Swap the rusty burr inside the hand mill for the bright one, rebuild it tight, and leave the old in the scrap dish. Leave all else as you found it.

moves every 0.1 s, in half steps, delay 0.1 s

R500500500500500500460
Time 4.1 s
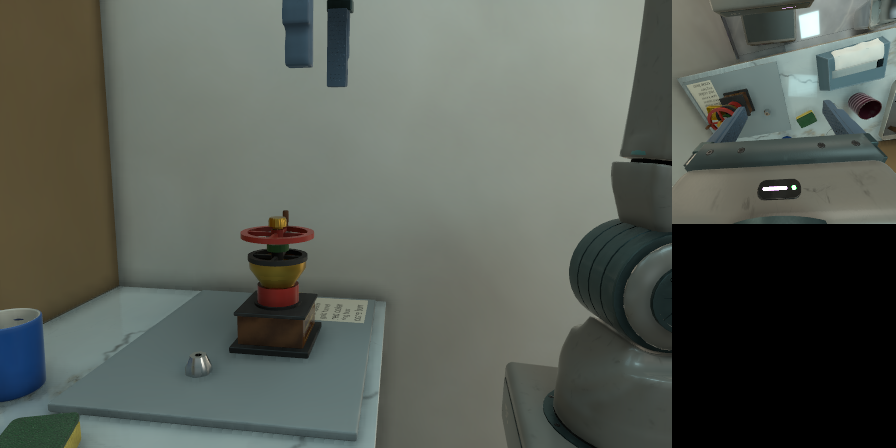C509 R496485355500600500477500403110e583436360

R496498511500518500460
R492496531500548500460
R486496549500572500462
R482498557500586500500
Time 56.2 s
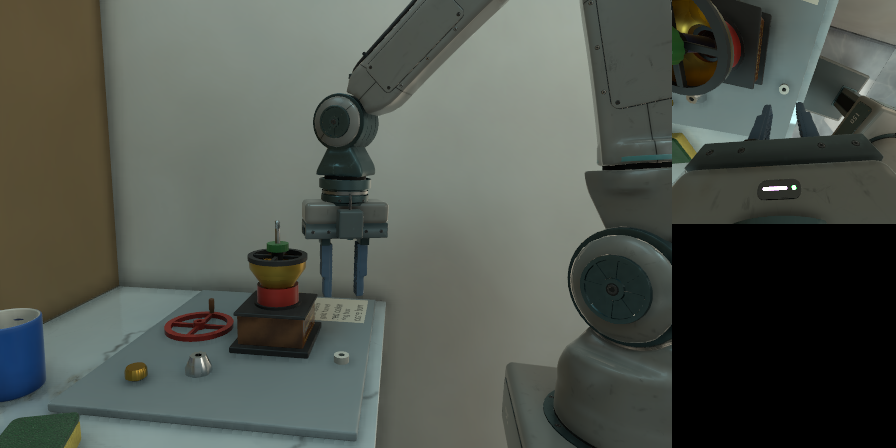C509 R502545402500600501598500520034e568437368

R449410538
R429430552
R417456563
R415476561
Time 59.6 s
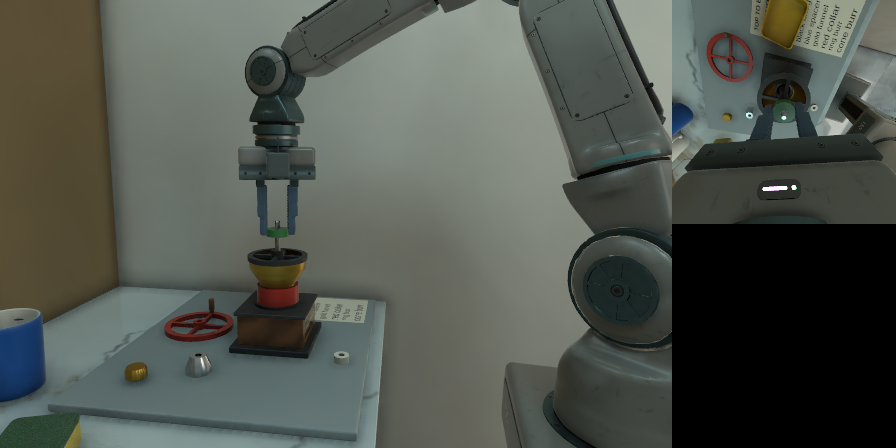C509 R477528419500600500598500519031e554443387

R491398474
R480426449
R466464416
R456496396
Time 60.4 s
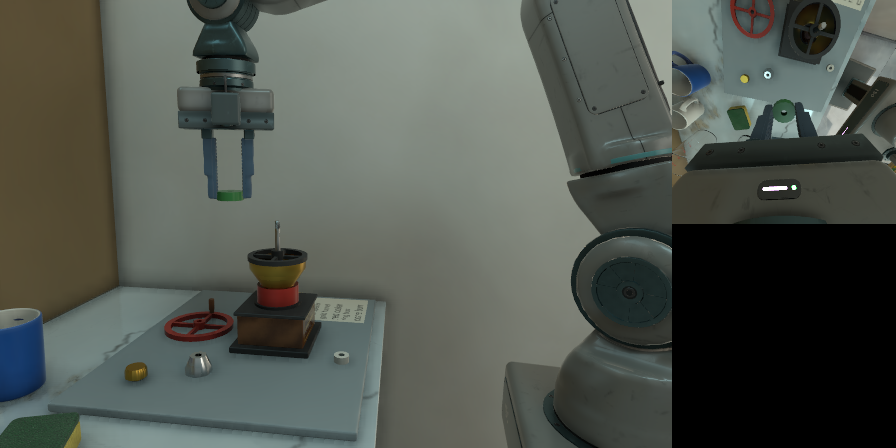C509 R464520387501600500598499519031e549442380

R477608448
R488620473
R495626491
R499628498
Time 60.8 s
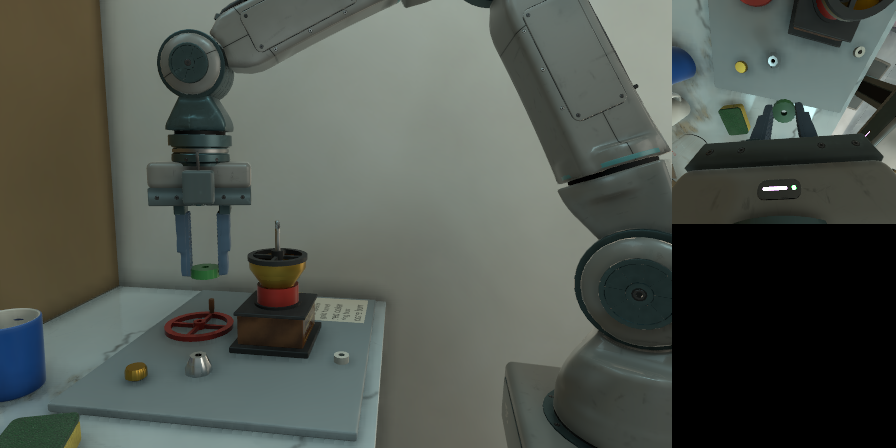C509 R461541379501600500598499519031e542445383

R500628500
R500622500
R500600500
R501574502
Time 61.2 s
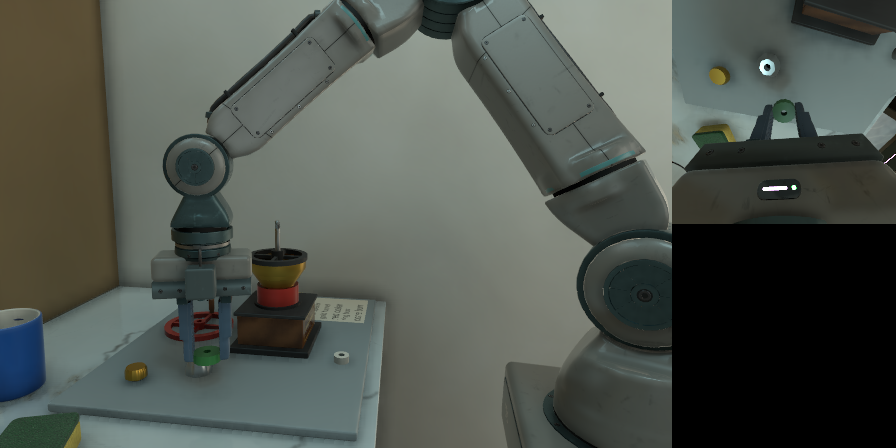C509 R461569379501600500598500519031e528455389

R501546502
R500526500
R500510500
hold
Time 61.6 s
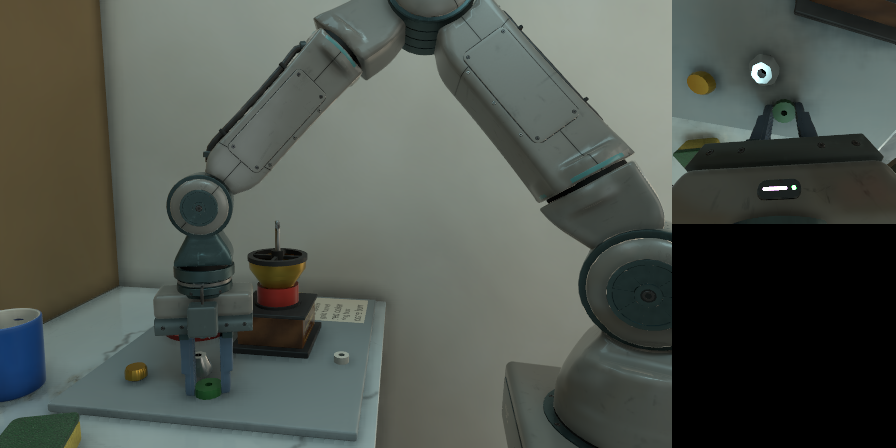C509 R461575379500600500598500519031e525457390

hold
R500504500
R500502500500500500516
hold
hold
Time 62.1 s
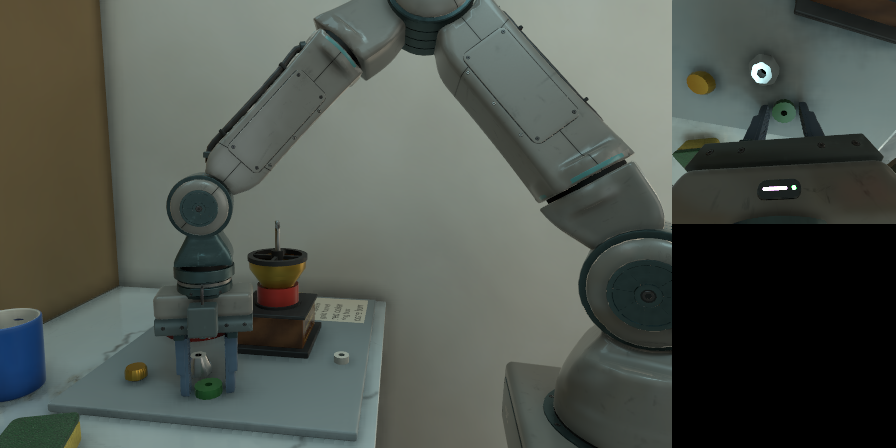C509 R461575379500600500598500519047e525457390

R501498502
R501494502
R501472502
R501446502
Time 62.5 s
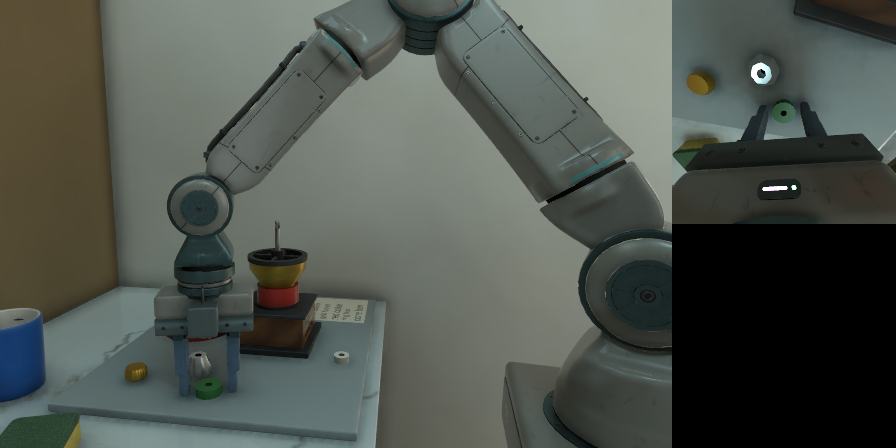C509 R461573379500600500598500519047e526456389

R502414506
R505392512
R511380525
R517382535500500500540
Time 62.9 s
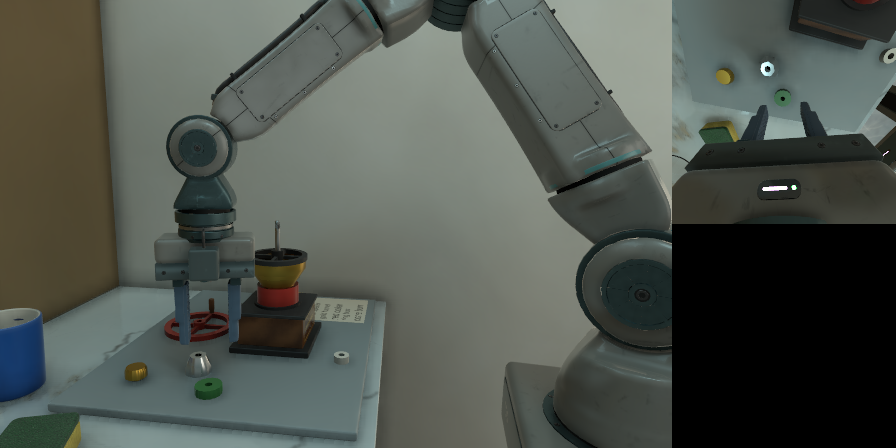C509 R462556381500600500598500519047e534451387

R521390550500500500540
R527402566500500500540
R533418582
R539434595
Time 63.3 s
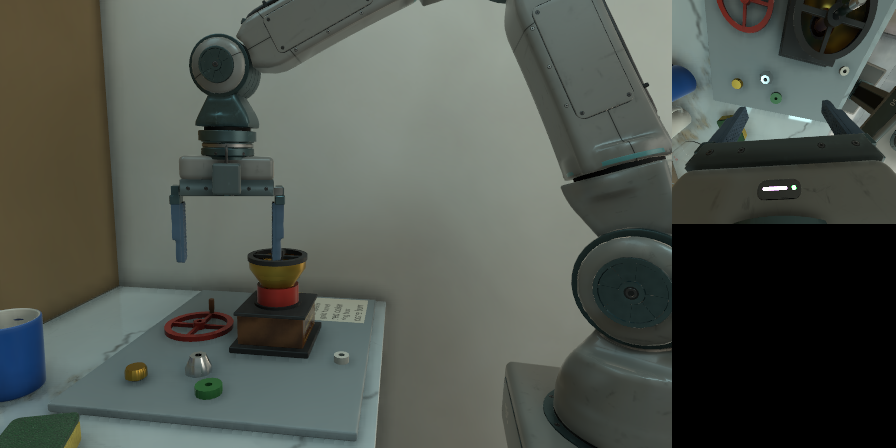C509 R467532395499600500598501519107e549443384

R543454603
R543472603
R535486585
R525494560
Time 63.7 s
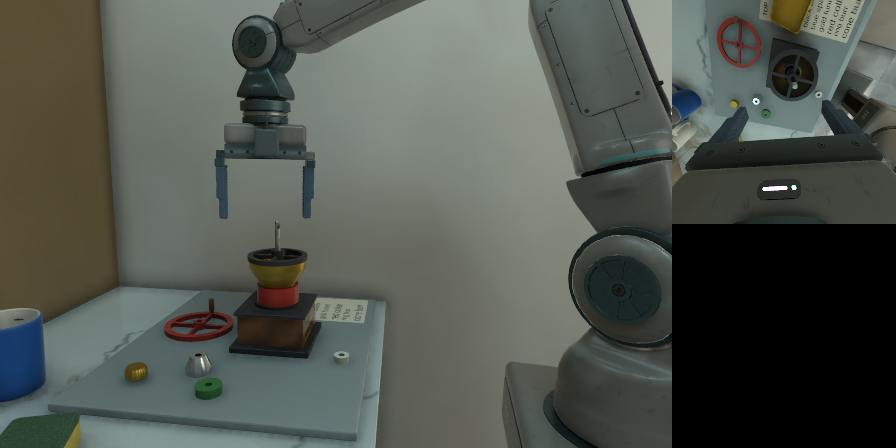C509 R475525415499600500598501519107e555442386

R513498531
hold
hold
hold
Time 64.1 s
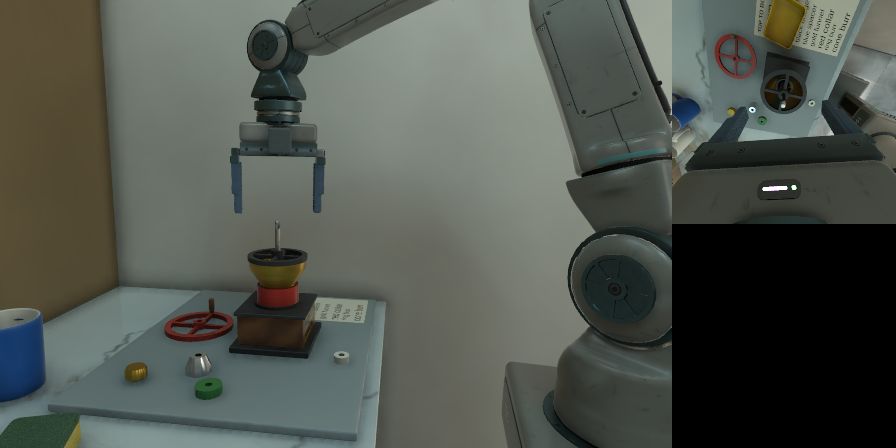C509 R477525419500600500598500519107e555442387

hold
R500518500
R500536500
R498556501
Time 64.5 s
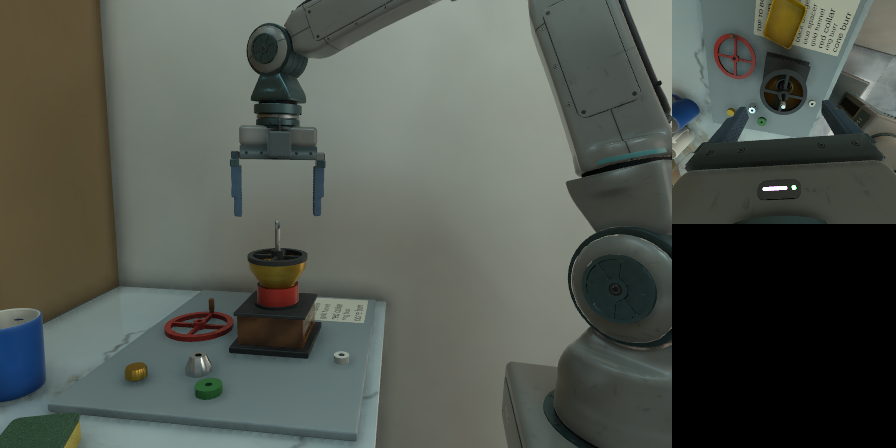C509 R477528419500600500598500519107e555442388

R498566501
R499560498
R499546498
R500528500
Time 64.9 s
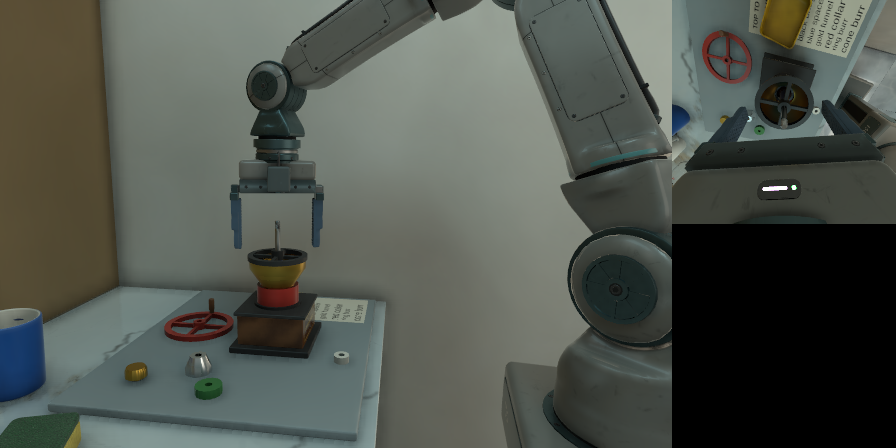C509 R477540419500600500598500519107e552444391

R501516502
hold
R500502500
hold
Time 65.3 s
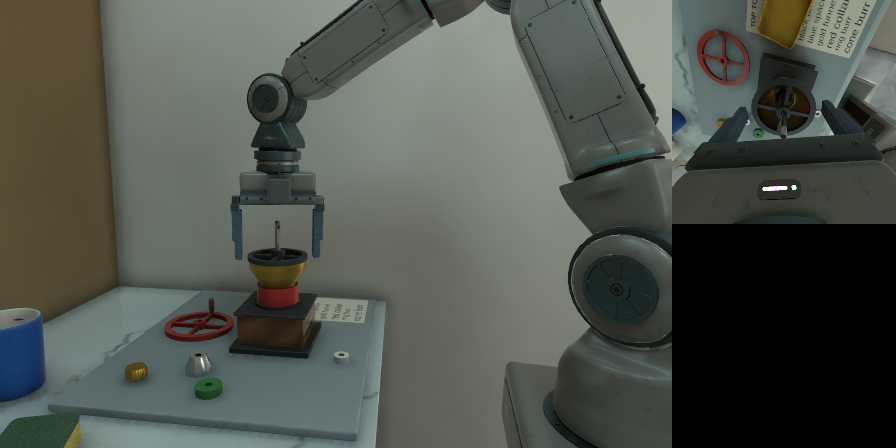C509 R477542419500600500598500519107e551445392

R500500500500500500460
R500500500500500500460
R500500500500500500460
R500500500500500500490
R500500500500500500490
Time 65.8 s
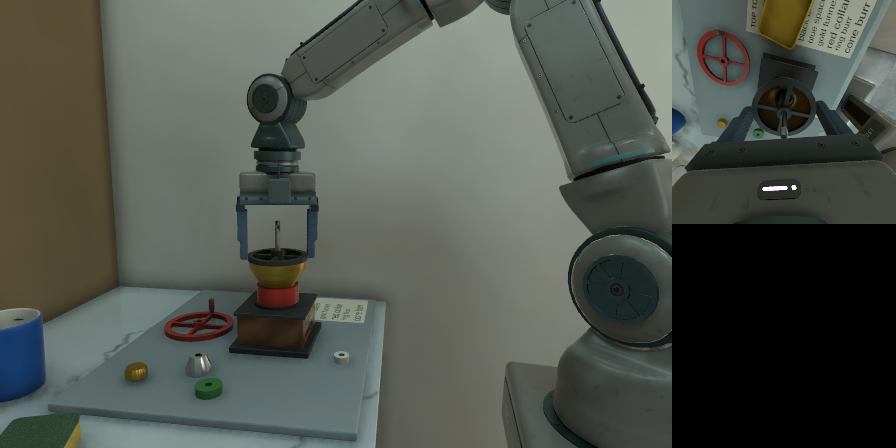C509 R477542419500600500598500519091e551445392

R500500500500500500490
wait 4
R500474500
R500446500
R502420499
R502408499
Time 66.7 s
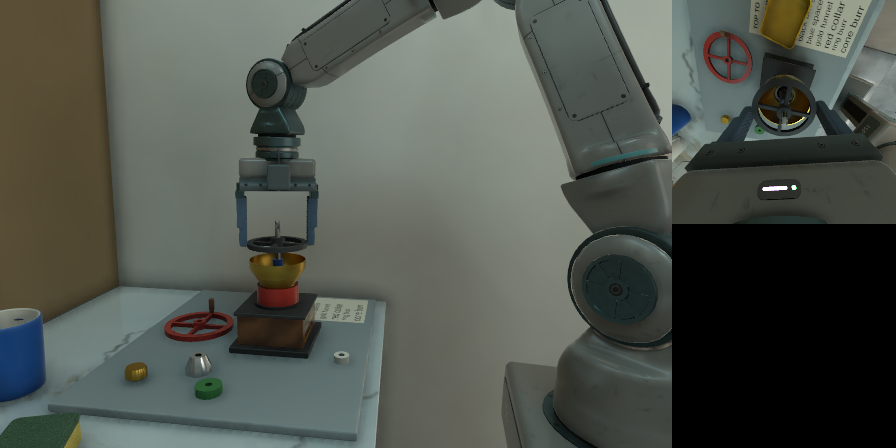C509 R477535419500600500598500519091e552444390

R500402500
R503406503
R516426518500494500500
R532452541499486498500
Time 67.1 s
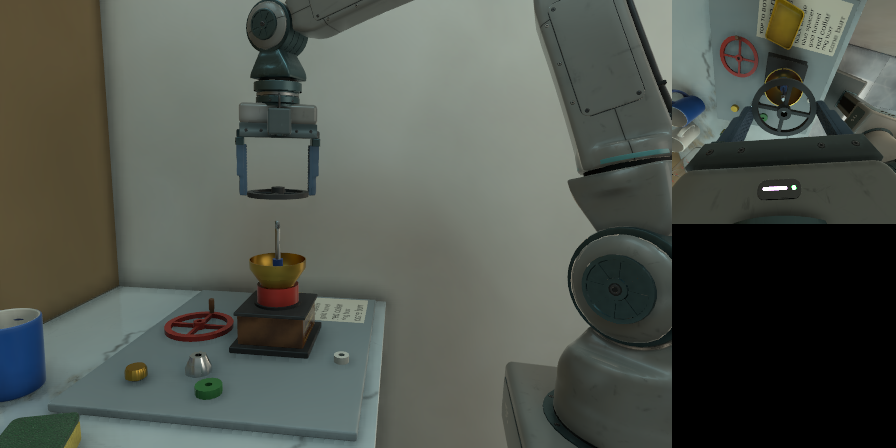C509 R478514420500600500598500521091e557441385

R554478570499478498500
R569498588500472500500e528500518
R577520594500470500500
R572540588502472499500
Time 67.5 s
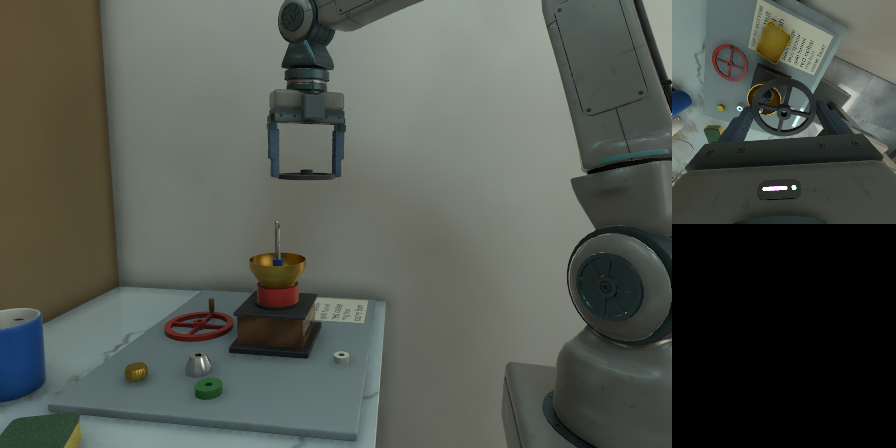C509 R491513437500600499592500538091e562441388

R551572567502478499500
R531600542502486499500
R514618520
R505624506
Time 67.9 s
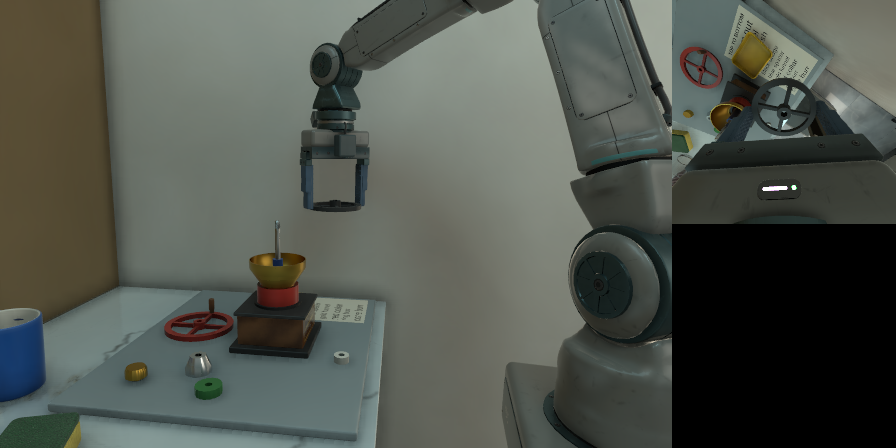C509 R498532447501600500587499548091e562444395

R499624498501500502500
R499622498
R500622500
R500618500
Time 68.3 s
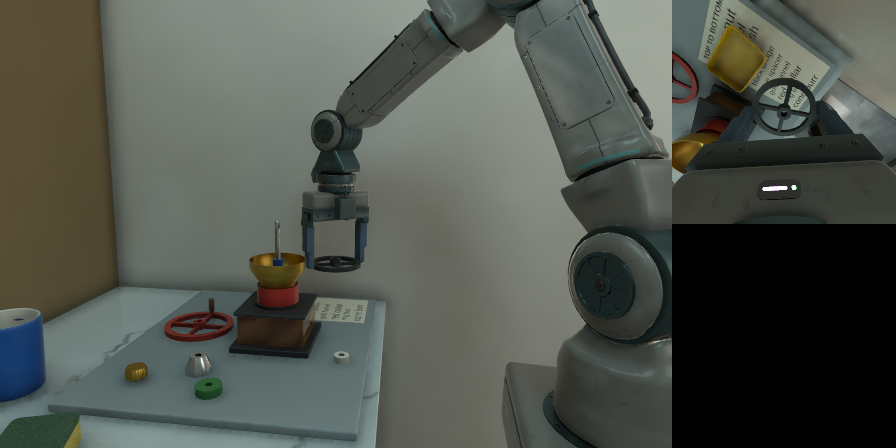C509 R498558447500600500587500549091e557449405

R500596500
R500568500
R502542499
R500524500
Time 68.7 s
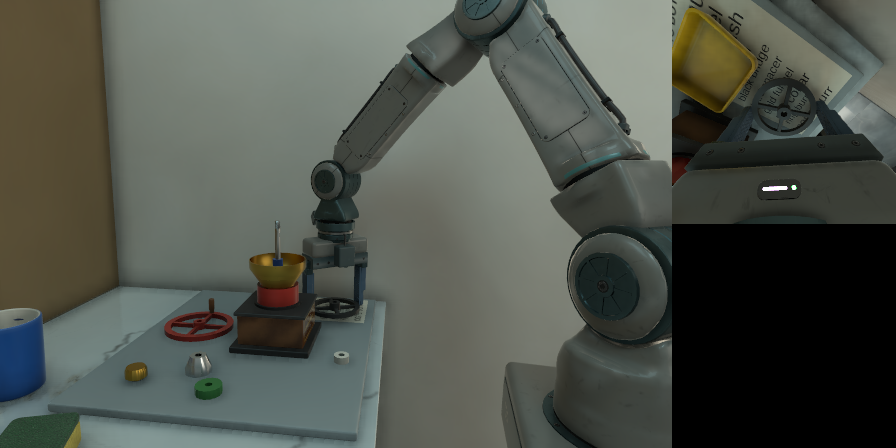C509 R498574447500600500588500548091e553455413

R500510500
hold
hold
R500506500499500498513
hold
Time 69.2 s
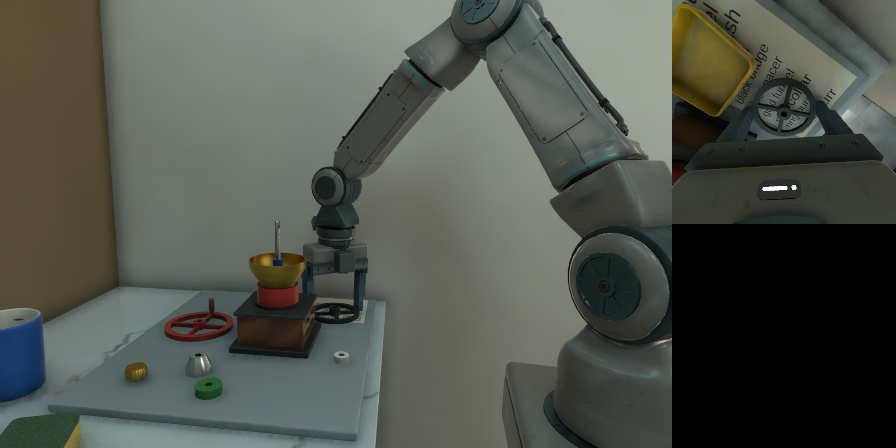C509 R498575447500600500587500548091e552456413

hold
hold
R500490500
R500464500
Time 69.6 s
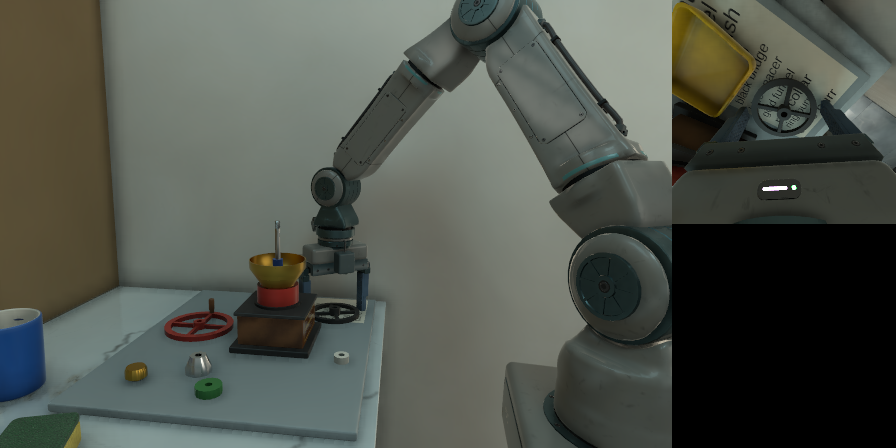C509 R498575447500600499587500548104e552456413

R500428500
R500398500
R499382496501500502500
R492376491504502502500
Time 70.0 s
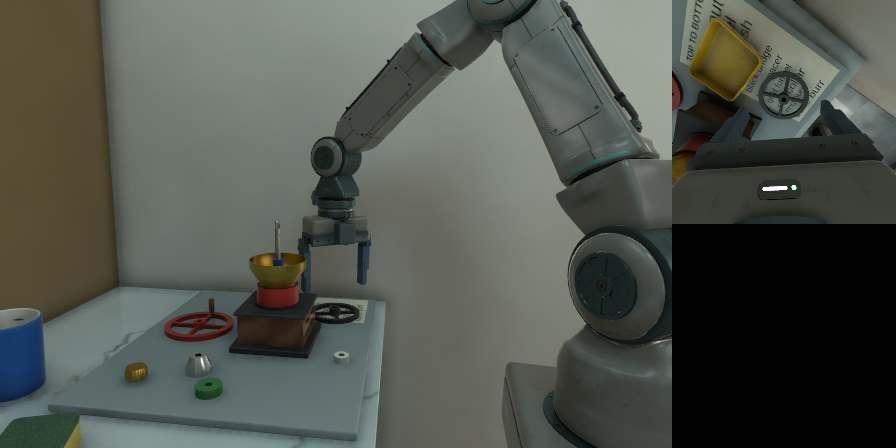C509 R498556447500600500587500549104e558449404

R485380479510506505460
R472386466515512508460
R459400448525516511460
R445416432533522514466
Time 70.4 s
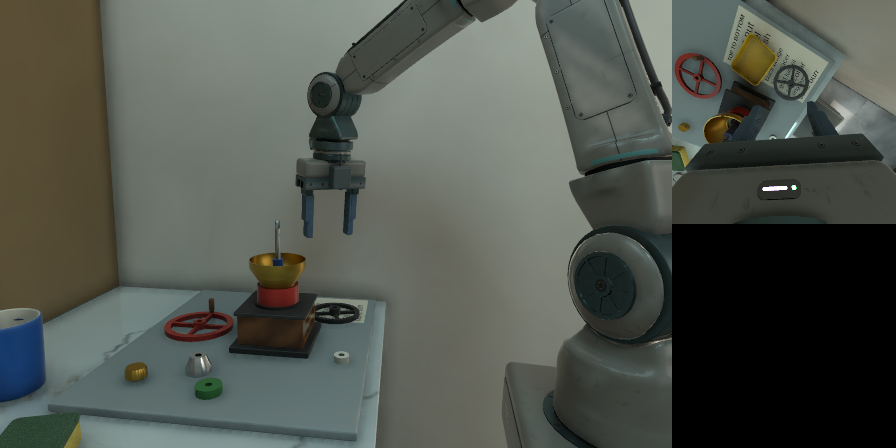C509 R493533441495599512591500542056e563441387

R436438421540526516500
R432458416544528515500
R438476427539524512500
R452490444531518508500
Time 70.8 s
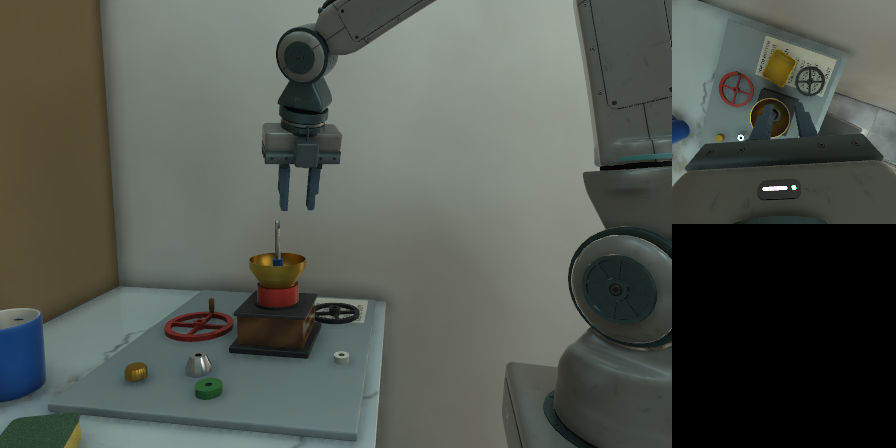C509 R480523424490590541597500525031e563438372

R474500469518512506500
R490506488507506502500
hold
hold
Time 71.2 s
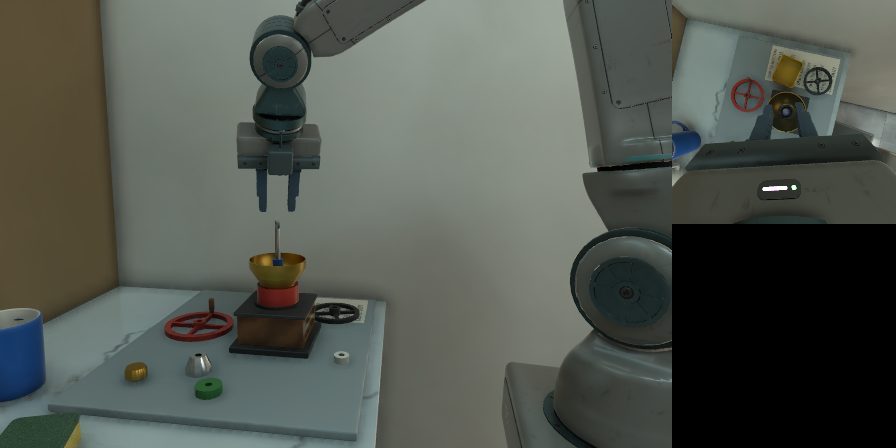C509 R476523420490587549598500519031e561438372

R500500500
hold
hold
R500524500
R500550500
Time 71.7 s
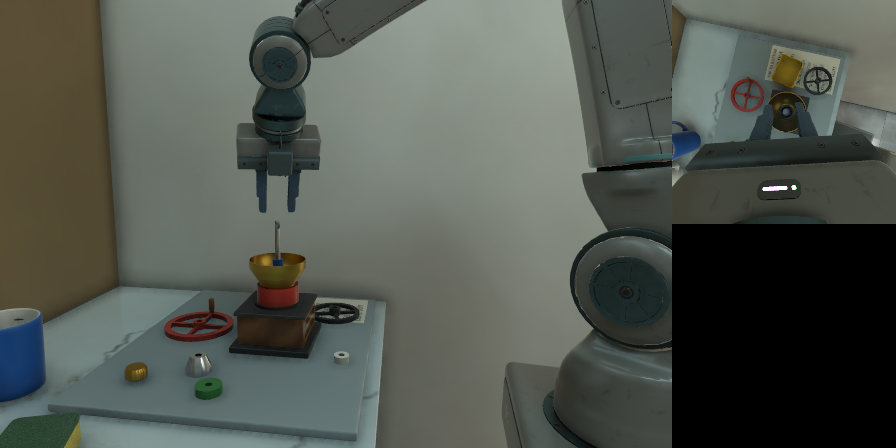C509 R477525420490587549598500519031e560438373

R500576500
R502588499
R502580499
R499562498e472514529
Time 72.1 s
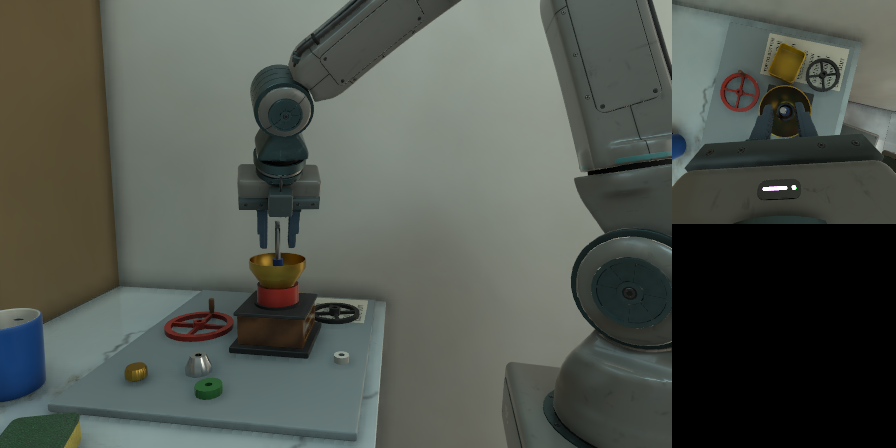C509 R477541420491587549598500519031e554441378

R500538497e484510521
R502520499
R500506500
hold
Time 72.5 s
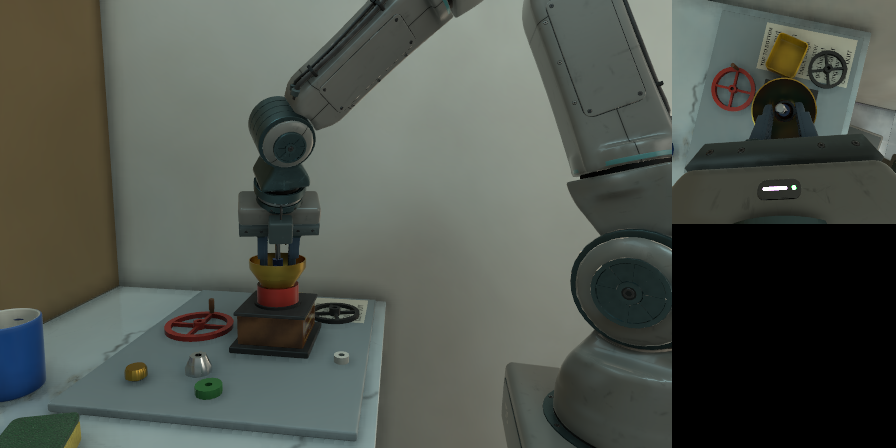C509 R477547419490587549598500519031e551442381

hold
R500500500500500500469
hold
hold
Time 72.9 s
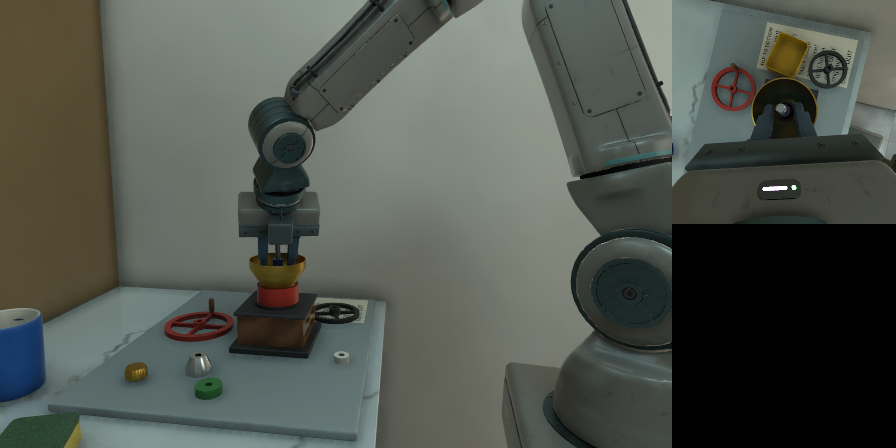C509 R477547419490587549598500519014e551442381

hold
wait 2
R500474500
R500446500
R502420499
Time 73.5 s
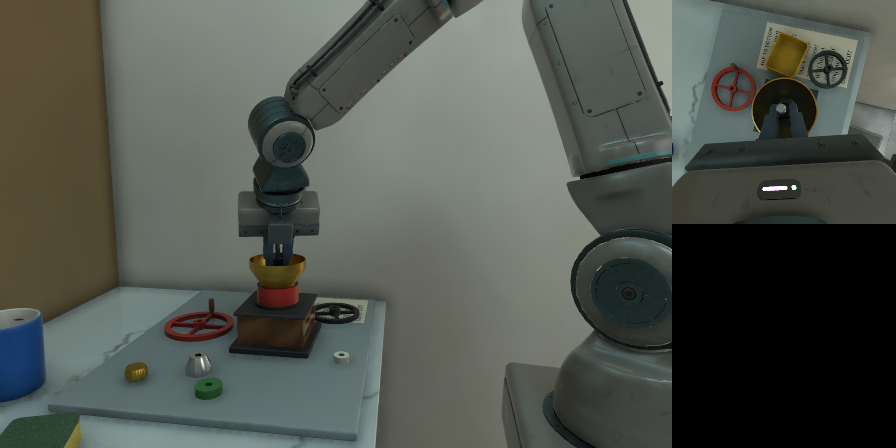C509 R477543419491587549598500519014e554441379

R502410499
R500404500
R500402500
R500402500
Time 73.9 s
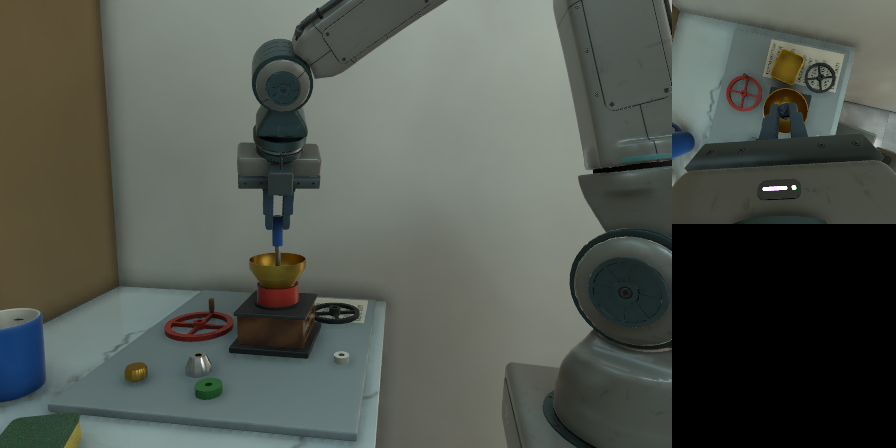C509 R477525419490587549598500519014e561438372

R499406496
R495424478
R487448456
R477492433
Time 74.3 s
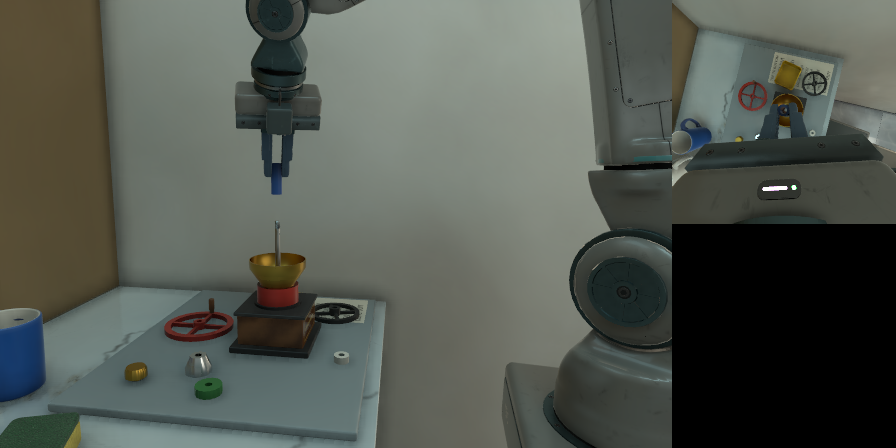C509 R476507416490587549598500519014e565437367

R471536420
R473580428
R480604446
R487618463
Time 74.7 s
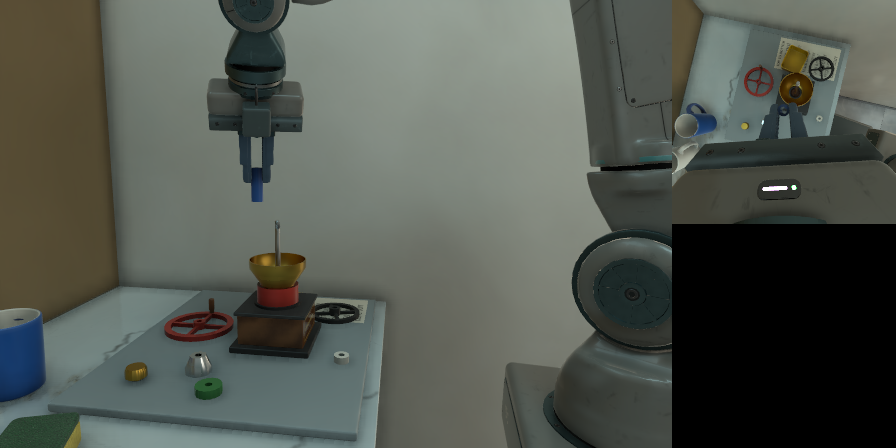C509 R471517402491586549598500519014e558438370

R492620475
R495622488e440522540
R498624494e434528543
R499624498e429534539
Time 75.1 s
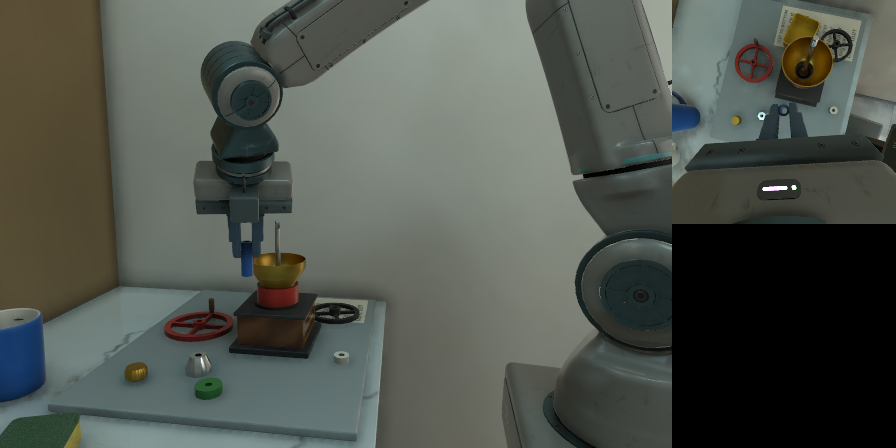C509 R469538397491586549598500519014e549441376

R499618498e428538532
R500596500e440534525
R501570502e455528518
R502542499
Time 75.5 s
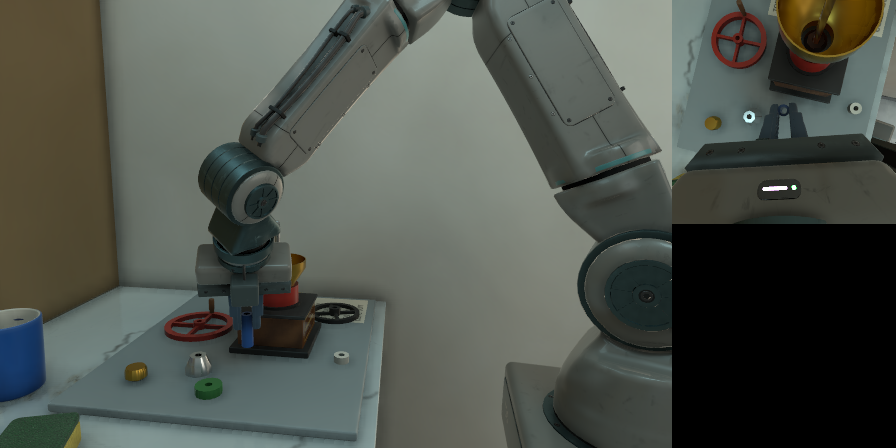C509 R469562397491587549598500519014e535449383

R500526500
R500512500
R500506500500500500500
hold
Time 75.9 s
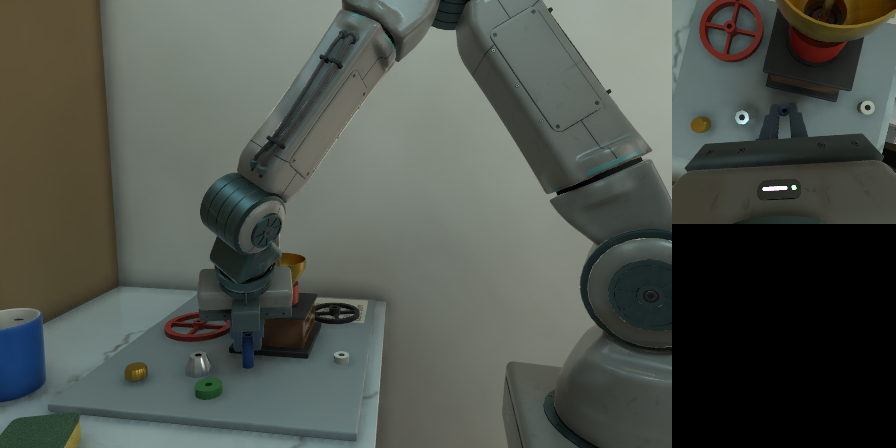C509 R469568397490586549598500519014e531451384

hold
R500506500500500500514
hold
hold
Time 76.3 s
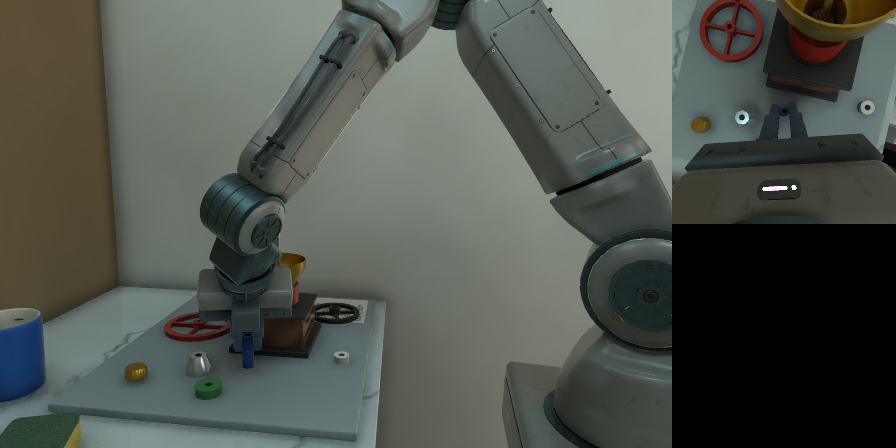C509 R469568397490586550598500519019e531451384

R501500502
R501486502
R500466500
R500436500
